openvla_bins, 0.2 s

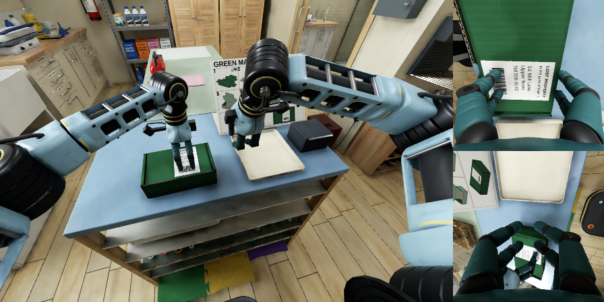R 37 -40 466, -11 38 92, 25 91 -34, 16, tips 19 -16 131, 19 16 131, -19 17 131, -19 -17 131. L -136 10 554, -1 71 71, -27 -68 68, 87, tips 19 52 131, 19 -51 132, -19 -52 131, -19 52 131. Base. Camera 1355, 0 -72 -70

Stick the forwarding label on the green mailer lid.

128 128 128 128 128 128 39 128 128 128 128 128 128 128 128 128 128 128 128 129 129 127 128 128 128 213 128 128 128 128 127 128 128 128 128 128 128 128 128 128 128
